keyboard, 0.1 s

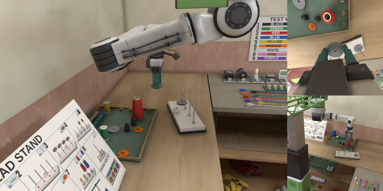R 46 362 1022, 0 100 0, 17 0 99, 53. Base. Camera 548, -2 38 93, 100 4 0

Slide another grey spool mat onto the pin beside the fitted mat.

> d23 r2 x10
